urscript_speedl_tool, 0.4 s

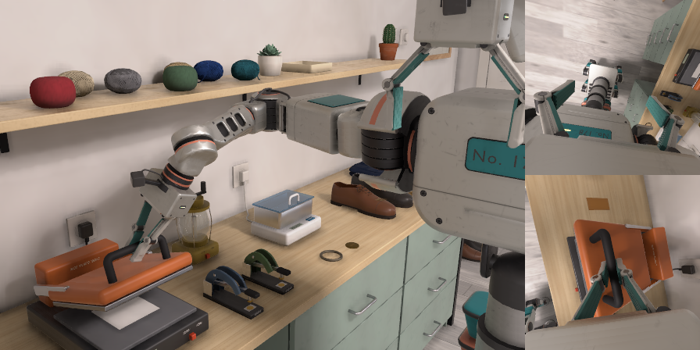R -274 466 974, -52 85 -2, -69 -41 59, 16. L 242 145 637, 0 100 0, -77 0 64, 144. Camera 697, 0 29 96, 100 0 0

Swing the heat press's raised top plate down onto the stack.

speedl(in_tool([-0.031, -0.089, 0.092, 0.20, 0.01, 0.06]), a=5) # right
rq_move(255) # right
speedl(in_tool([0.000, 0.000, 0.000, 0.00, 0.00, 0.00]), a=5) # left
rq_move(0) # left
